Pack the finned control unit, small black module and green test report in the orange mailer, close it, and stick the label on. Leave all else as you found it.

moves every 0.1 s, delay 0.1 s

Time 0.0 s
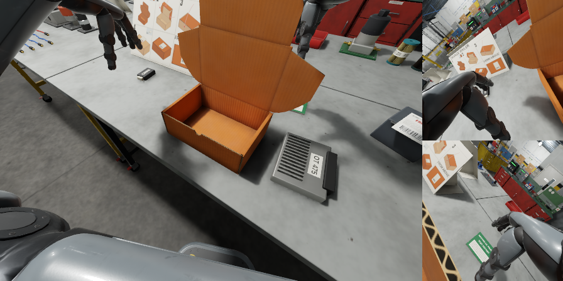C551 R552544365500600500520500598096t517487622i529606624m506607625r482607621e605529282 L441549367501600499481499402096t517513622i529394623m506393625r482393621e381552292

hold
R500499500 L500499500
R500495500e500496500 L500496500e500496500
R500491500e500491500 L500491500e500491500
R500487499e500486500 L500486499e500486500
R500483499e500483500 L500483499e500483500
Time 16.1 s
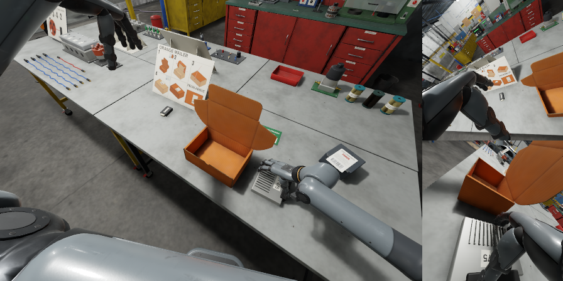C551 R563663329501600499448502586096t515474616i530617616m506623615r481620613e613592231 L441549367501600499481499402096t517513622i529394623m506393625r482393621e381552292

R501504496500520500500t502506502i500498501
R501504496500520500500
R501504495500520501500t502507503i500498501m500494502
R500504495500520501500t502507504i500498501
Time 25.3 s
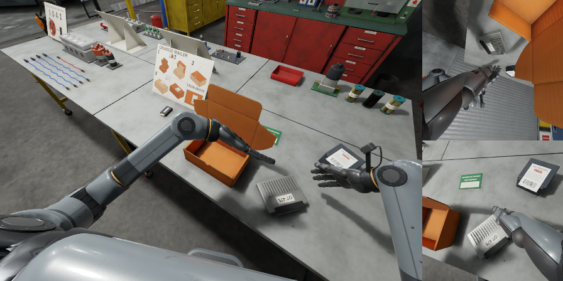C551 R581630311419558490544570556028t557603574i533643596m506653601r478644597e592611216 L535593337590486541462426556029t558397574i533358596m506347602r478356597e413608288

R502496505492504502500e520486509 L527532473516512524500
R502497506492505502500e520485509 L526532475516511524500
R501499508492506502500e516488511 L524533477516509524500
R500500509492506502500e512490512 L522533479517508525500
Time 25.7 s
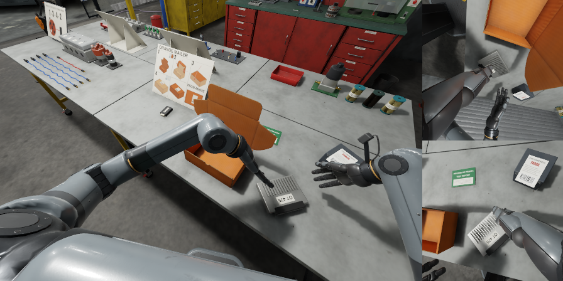C551 R582628313417554488544577545028t557603574i533643596m506653601r478644597e600606220 L545606326596507526496408540029t558397574i533358596m506347602r478356597e421602302

R499501509492505502500e513489512 L519531481518506524500e541488522
R499501509492505502500e512490512 L517529483518504524500
R499501509492506501500e507494513 L515527484518502523500
R500500507494504501500 L511519489514501518500
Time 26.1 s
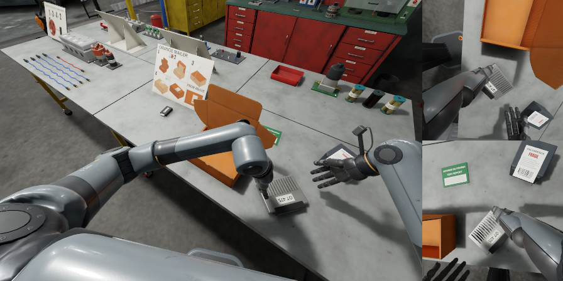C551 R582628318414550489545584530028t557603574i533643596m506653601r478644597e605601225 L554623317590537522536407509029t558397574i533358596m506347602r478356597e437596312

L505509495
R499500500500501500500 L500502498501500502500
hold
hold
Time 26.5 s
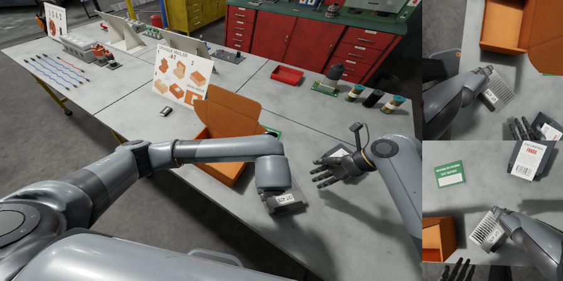C551 R581629320413548490545586523028t557603574i533643596m506653601r478644597e605601228 L557629314583548527551414496029t558397574i533358596m506347602r478356597e447594314

hold
hold
R501501500 L502500500
L501500500
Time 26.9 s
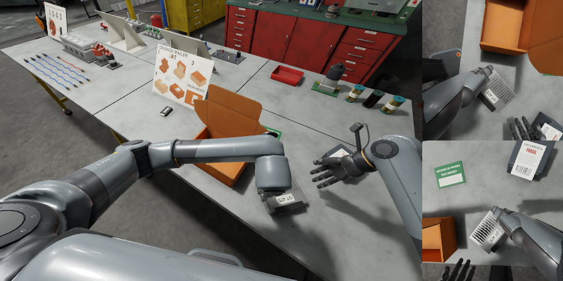C551 R582629320413548491545586524028t557603574i533643596m506653601r478644597e606601228 L557629314584548527551414496029t558397574i533358596m506347602r478356597e447594314

hold
hold
R500510499 L504510501
R501520499 L508521501500501500500
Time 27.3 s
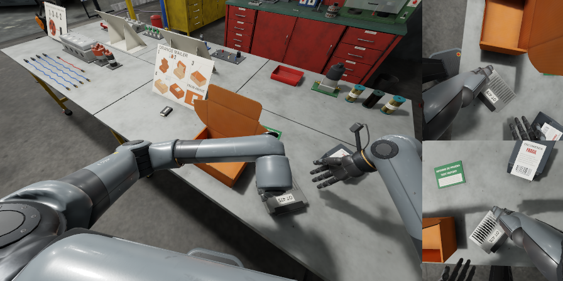C551 R582629319413548491545586524028t557603574i533643596m506653601r478644597e606601228 L557629314584548527550414497029t558397574i533358596m506347602r478356597e447594314

R499526499 L508526501
R496526499 L506526502
R495526499 L504527501
R497525499 L502525500
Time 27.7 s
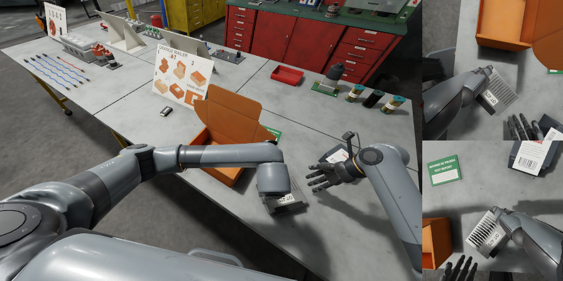C551 R581639319413548490545586524028t557603574i533643596m506653601r478644597e603603226 L560639315584548526550414496029t558397574i533358596m506347602r478356597e449596312

R498520499500501500500 L501520500
R497514499 L502514501
R493507499 L506508501
R489503498 L510503501
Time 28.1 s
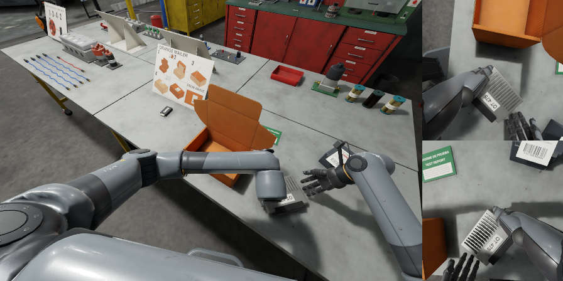C551 R580647318413548491545586523028t557603574i533643596m506653601r478644597e602605225 L561647315584548526550414496029t558397574i533358596m506347602r478356597e450598310

R487501497 L513500502
R486500497 L514499503m500500499r500499499e515495502
R485500497m500498502 L516499503500500499500i500501502m500501501r500500499e515493504
R484500496m500497504 L516499503i499504506m500504504r500502502e513493503
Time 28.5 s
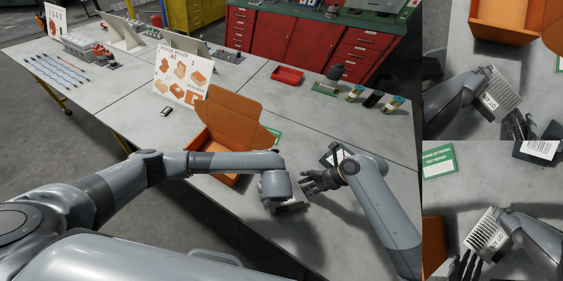C551 R576648318414550491547585524031t557603574i534646593m506656598r478648592e601605224 L565649316583550526552415497032t558397574i534354592m506344597r478352593e455597311

R486500497m500496505r501496505 L514498502i499506508m500504504e508496501
Ri499493509 Li499507509m500504505r501505506
Ri499491511r501493509 Li499508510m500505506r501506507
Ri499490512m500493510r501491511 Lm500506508r501506508
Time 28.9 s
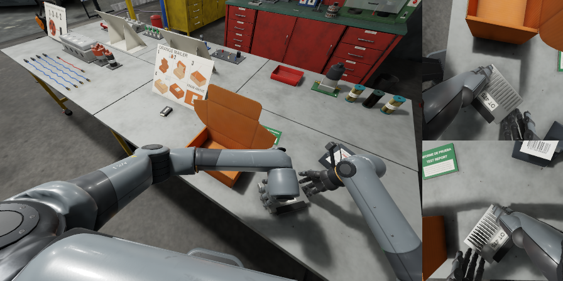C551 R575648318415552492549584524034t557603574i534649588m506659593r477651587e600605223 L567649316581553526555417497033t558397574i534352590m506343595r477350590e458595312

R488499497i499489513m500491511r501490513 L509495502i499509511r501507508
R488489497i498488514r501490513 L510484501i499509511m500506508r501507508e501489508
R487477497i498488514m500490512r501489514 L510472501i499510512m500506508r501508508e502482513
R487470497i498487515m500487515r501488514 L510466501i499511512m500508509r501508508
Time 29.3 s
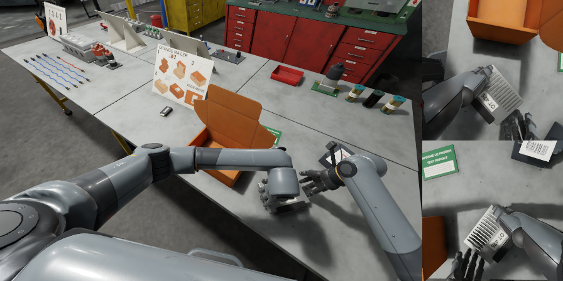C551 R575646317416553492550583524033t557603574i534648590m506658595r477650589e601605223 L567648316581553526556417498033t558397574i534353591m506343597r478351591e458593313

R486470497m500486515r501488514 L510464501i499512513m500509511
R486469497i498487514m500488513r502487515 L510463501m500510512r501511510
R486470497i498488513m500488513r502487514 L510464501i498514516m500511512r501512512
R484470498499499507500m500488513r502486515e509491505 L509465502501502492500i498515516m500513514r501511512
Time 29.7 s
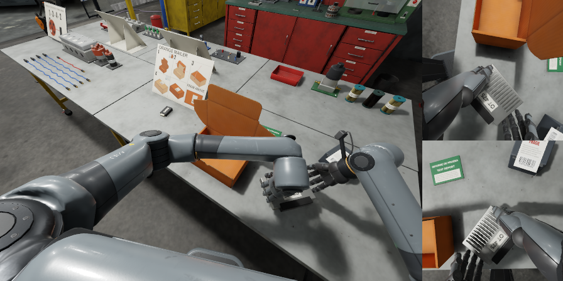C551 R575633318416554493551583523031t557603574i534645593m506655598r478647593e603603224 L566635316580554527556417498033t558397574i534353590m506343596r478352591e459586317

R479473500499501508500i498488513m500487514r502485516e510490505 L505467505502504492500i498515516m500513514r501511512
R468480505499507508500i498487514m500486514r502484516 L494474512502510492500r501511512
R457489510499512509500i498486514m500486514 L483483519501515491500m500513514r501511512
R450496514499515509500r502484516 L477491522501518491500i498515516m500514515r501511513
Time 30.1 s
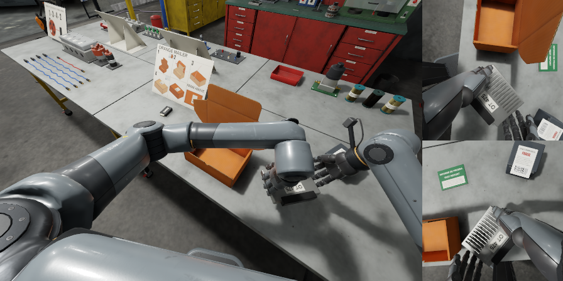C551 R572622319416555498554582520030t557603574i534644595m506654600r478646595e607598226 L562623318581555522557418494032t558397574i534354592m506344598r478354593e455581321

R447499515500516509500m500487513 L476494522501519491500i498516516r501512513
R448500514501516509500 L478495520501519491500i498517516m500514515r501512513
R450500514501516509500i498487513r502486514 L480495518500520491500i498518517r502513514
R450499515501516510500r502486513e475522515 L481495517500520491500m500513513
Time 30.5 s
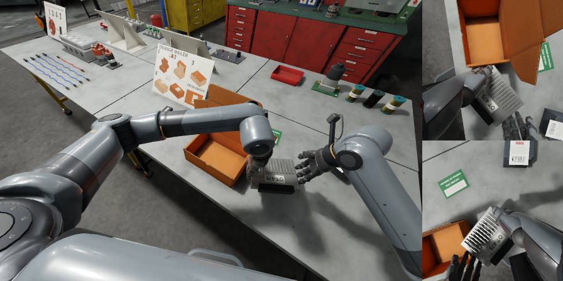C552 R558621326419555520558581507028t557603574i533643596m506653602r478645597e604603230 L548622328583555500554418481030t558397574i534355594m506345600r478354594e436578323

R449498517502516510500e469525517 L481495517500519491500i498517516m500512512
R447498519503517509500i498487512 L479496516499519491500
R448498519503516509500r502485513 L479496514498519491500m500512512
R447498521503515509500 L478496515498519491500r501512512
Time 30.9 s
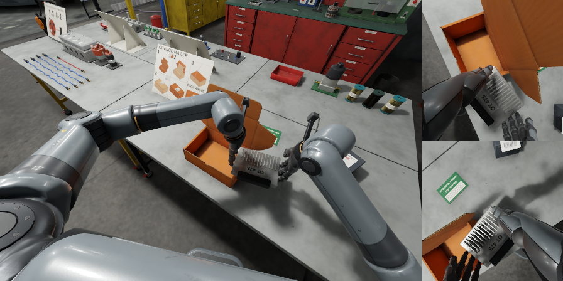C551 R543622333427555540557581492028t557603574i533643596m506653602r478644597e595610239 L534622337581555478548418468029t558397574i533357596m506347601r478355596e421575321

R448498525504513509500i498487512e460518526 L478496515497517491500i498516515
R450497529504509509500m500489510e449519524 L478496516497513492500m500512511
R450496531504506508500e444516523 L478497516497509492500r501512512
R451496533e451509523 L479498517496505492500
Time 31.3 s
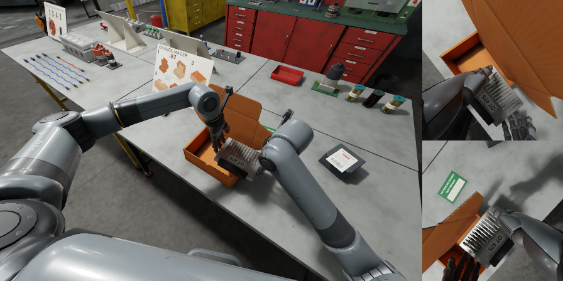C551 R528622342437555554554582480027t557603574i533642597m506652603r478643598e581616251 L519622348574555462539418459028t558397574i533357597m506347602r478356597e412572318

R453497534e466501525 L480498517m500512511
R455496534i498488512m500490509r502487512e480494527 L481498516
R459496530m500491509e485492524 L486498513
R470496520 L497499503i498515513
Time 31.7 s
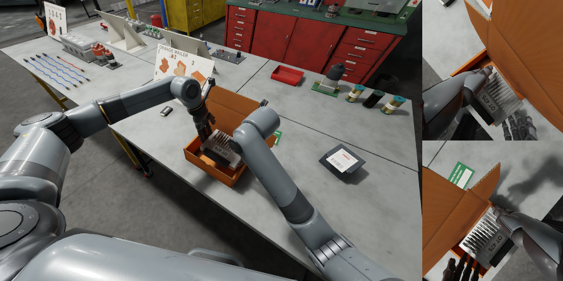C551 R514623354439556556554581478027t557603574i533642597m506652603r478643598e567616263 L505621360574554460538418458028t558397574i533358597m506348602r478356597e407571315

Rm500491509r501487512 L508498493m500511510
Ri498488512 L514497488
Rm500491509
R488495505
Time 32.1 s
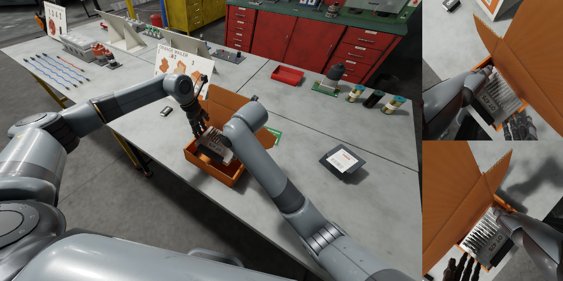C551 R509623358439555556554582478028t557603574i533643596m506652602r478644597e565614267 L500622364574554460538418458028t558397574i533358597m506348602r478356597e406570314

Ri498488511 Li498514512
R487496506 L513499489
R489504508m500491508 L515507491i498513512
R492514510i498487512 L518516493r501511510
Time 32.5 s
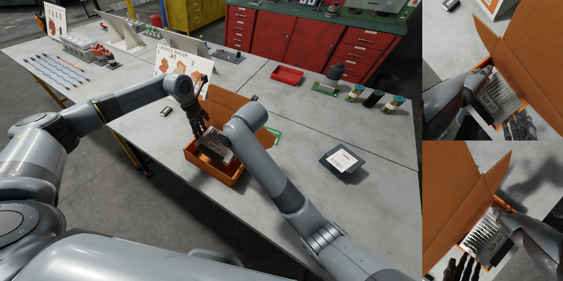C552 R509623358438555556554582479028t557603574i533643596m506652602r478644597e565614267 L500622364574554460538418458028t558397574i533358597m506348602r478356597e406570314

R492521510m500492508r501487512 L519523493
R490524508505499508500m500491509 L517527492
R488526506 L515529490
R487525505m500492509e501505489 L514529488i498513512m500511511
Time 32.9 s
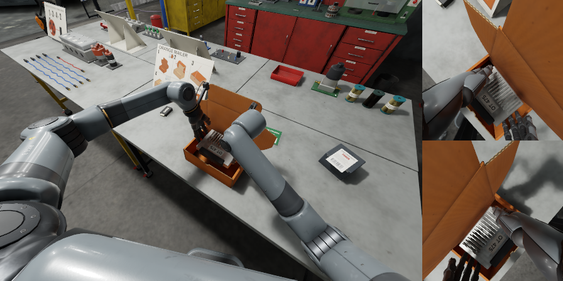C551 R510632360438555556553582479028t557603574i533643596m506652602r478644597e565615264 L501631365574554459537417458028t558397574i533358597m506348602r478356597e408574315

R487523504 L514527488
R488521504m500492508 L515524488
R488516505m500492508 L515519488m500510510
R488510506i498487513m500493507 L514514488i498512511
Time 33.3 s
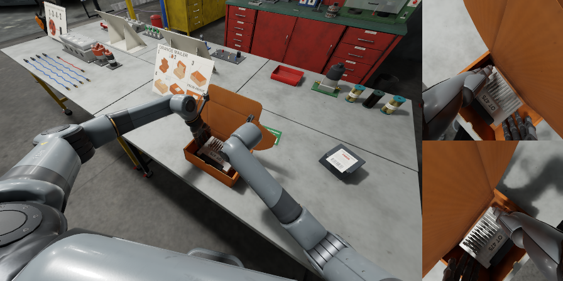C551 R510645359438555556553582479028t557603574i533643596m506652602r478644597e566617261 L501643365574554459537417458028t558397574i533358597m506348602r478356597e411579314

R487504506r501488512 L514508488r501511511
Lm500510510
hold
L515498489m500510510
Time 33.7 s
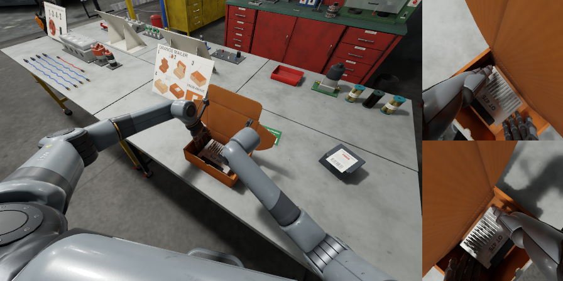C551 R510649360438555556553582479028t557603574i533643596m506653602r478644597e566617260 L501648365574554459537417458028t558397574i533358597m506347602r478356597e412581313

R488497505
R492497502504499506500 L510498493497501494500
R498497498m500493507 L504499496497501495500
R501498496503500504500 L501500499498501497500m500508508
R502499497501501501500i498489510m500496504r501489510 L500500500500500499500
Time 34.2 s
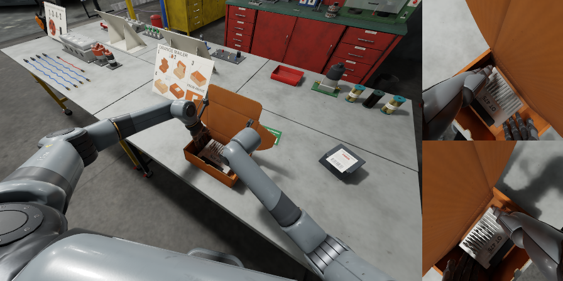C551 R511649359438555556553582479027t557603574i533641598m506651604r478642599e567618259 L501648366574554460537417457027t558397574i533359599m506349604r478357599e412581313

R501500498500500500500i499492506m500497503r501491508 L500500500501500499500i499507506m500506505r501507507
R500500499500500500500i499495504m500504496r501494505 L501499499501500499500i500503503r501507506
R499495500i499497502m500503497r500497502 L502495498500500499500i500500501m500502502r501504504
R498488500i499500500m500504496r500498501e503498503 L502488498i500498499m500499500r500502501
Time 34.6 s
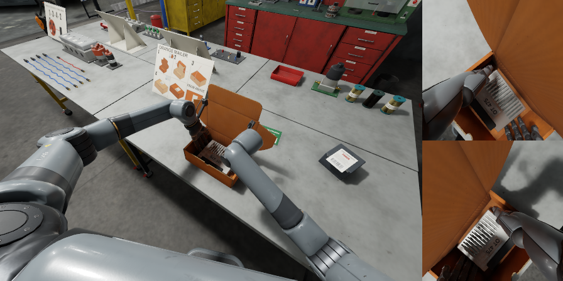C551 R513649357439556556554581477020t557603574i532634605m506645609r479635607e567618258 L499649367573556461538419456020t558397574i532366605m506356610r479364605e411581313

R499477500i500501499m500504496r500499500 L502478498i500498498m500498498r500501500
R499469500i500504497m500504495r500499500 L502469498i501494493m500497497r500500499
R500463500i501507493m500503497r499506495 L501462498m500497497r500494495
R500460500i501507493r499509492 L500459499i501494494m500493493r499493493
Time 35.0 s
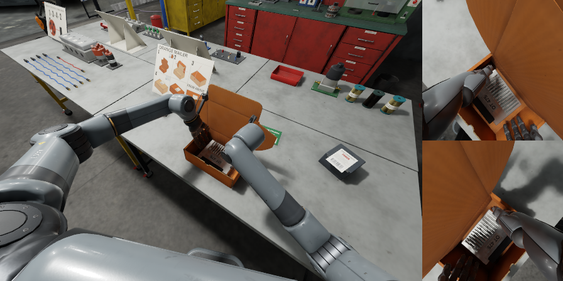C551 R512642357439556556554581478023t558603574i532634605m506651604r479634607e567617260 L500642366573556461538419456021t559397574i532364604m506355610r479365606e409578314

R499462500r499508492e499494515 L500462500m500494494r499494493
R500467501 L500466500
R501480501i500501499 L500479500m500499498r500498498
R500491500m500500499
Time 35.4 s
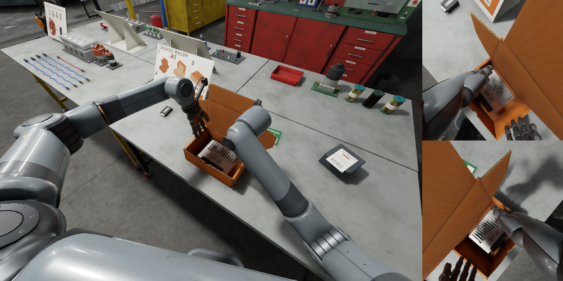C551 R512625358439556557554581478028t557603574i533642597m506653601r478644598e567615266 L500624366574555461538419456029t558397574i533357597m506347602r478357598e407571315

hold
Rm500499500 L500500500
hold
hold
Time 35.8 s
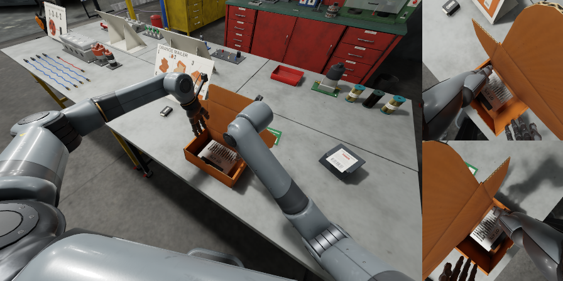C551 R512622358439556557554581478028t557603574i533643596m506653601r478644597e566614266 L500622366574555461538418456029t558397574i533357597m506347601r478356597e407570315

R506493488499498501500m500501500 L500500499502500498500
R513485475498496503500 L500501498503500496500
R521481465498493505500 L500501497504500496500
R528482462498492507500 L501500497504500496500
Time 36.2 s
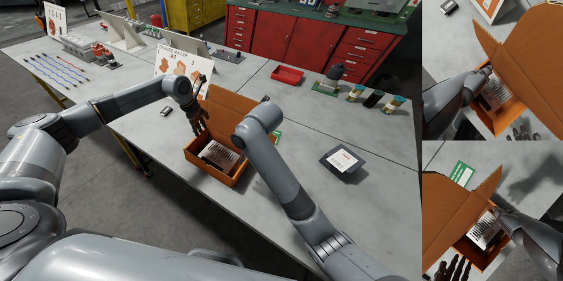C552 R515619352437555554552582478029t557603574i533643596m506654601r478644597e568615263 L500622366575554462535418455029t558397574i533357597m506347601r478356597e405571314

R535491465498493506500e519506468 L500500498504500495500
R541501472498494504500 L500501499504500495500
R544511482 L500503499504499495500
R544518490500500500500 L500502499505499495500
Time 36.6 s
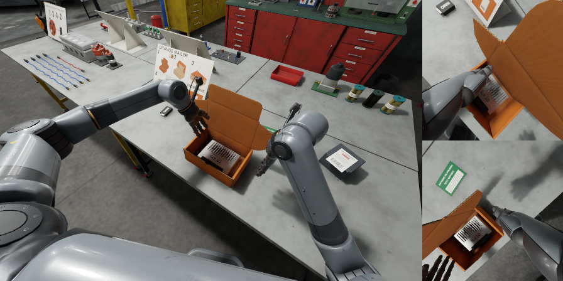C551 R529615338427551546547586480029t557603574i533643596m506653601r478644597e575618250 L500623366579551465530419449029t558397574i533357597m506347601r478356597e402572312

R543523498502504497500 L500502499505499496500
R541525504503506494500 L500502499504499496500
R537522508503508493500 L500503499504499496500
R529517510502509493500 L500503500504499496500
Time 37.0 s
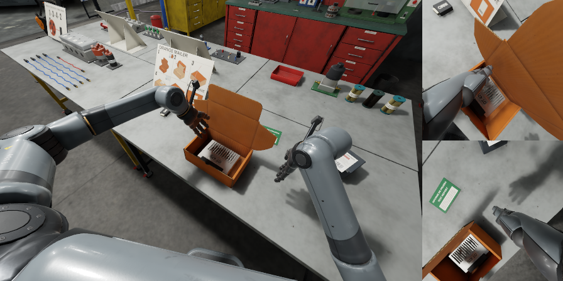C551 R549626337432553551551584480029t557603574i533643596m506653601r478644597e581618238 L500624365583547470525421444029t558397574i533357597m506347601r478356597e399574309

R517510507501506495500 L500501500503500497500
hold
hold
hold
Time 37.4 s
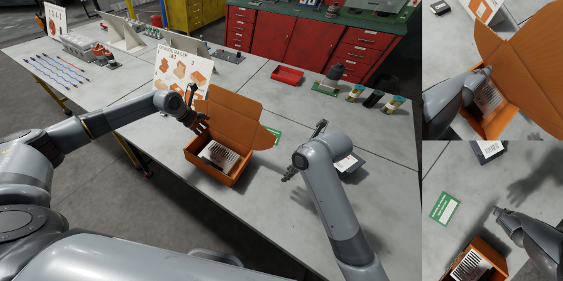C551 R556630339439556556554581478029t557603574i533643596m506653601r478644597e582618235 L501624365584546471522422441029t558397574i533357597m506347601r478356597e398575306

hold
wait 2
R499499501
hold
hold
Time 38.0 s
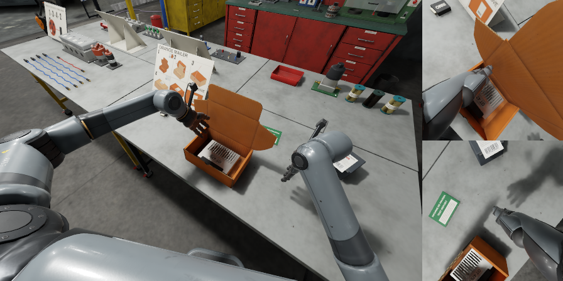C551 R556629339439556556554581478029t557603574i533643596m506653601r478644597e582618236 L501624365584546471522422441029t558397574i533357597m506347601r478356597e398575306

hold
L500513500
L500525500
L500530500
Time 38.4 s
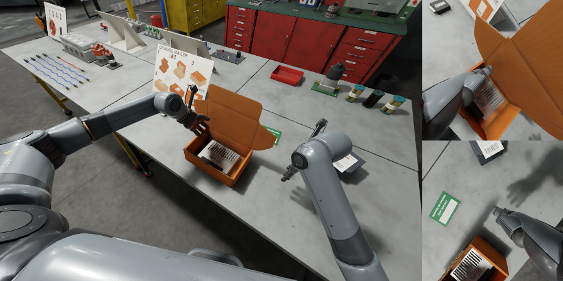C551 R556629339439556556554581478029t557603574i533643596m506653601r478644597e582618236 L500626365584546471522422441029t558397574i533357597m506347601r478356597e398576306

L500528500
L497522502
L493514505
L489506507500499500500
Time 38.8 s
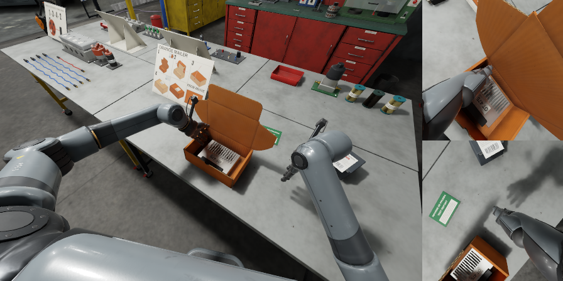C551 R556629339439556556554581478029t557603574i533643596m506653601r478644597e582618236 L500638366584545471522422441029t558397574i533357597m506347601r478356597e400581305

L486501509
L480500514m500500501
L475501517m500499499
L473501519m500498498
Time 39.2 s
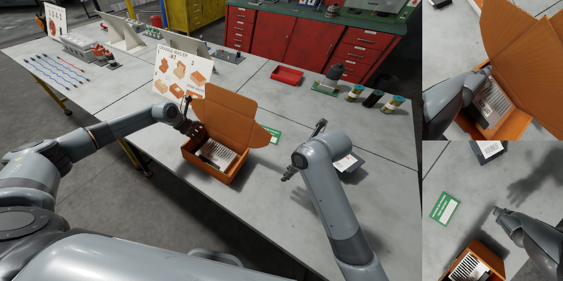C551 R556629339439556556554581478029t557603574i533643596m506653601r478644597e582618236 L493639371585545471522422441028t558397574i533357597m506348603r478357598e399581305

L472501519
L472501519m500498497r500499499
L473501519m500498498
L473500519m500498497r500499499
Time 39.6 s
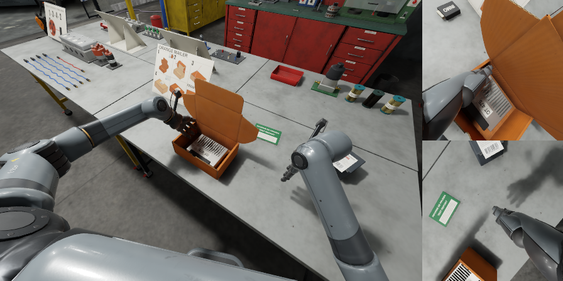C551 R556629339439556556554581478029t557603574i533643596m506653601r478644597e582618236 L482639378585545471522422441028t558397574i533357597m506348603r478356597e399581304

L474500518
L474500518m500498497
L474500518m500498497
L476500517m500498498
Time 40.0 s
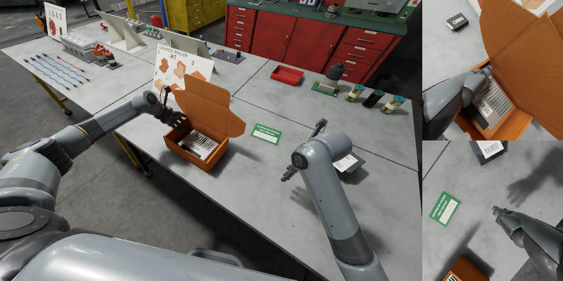C551 R556629339439556556554581478029t557603574i533643596m506653601r478644597e582618236 L473639385585545471522422441029t558397574i533357597m506347601r478356597e399581305

L479500515
L483500513
L486500510
L492500505
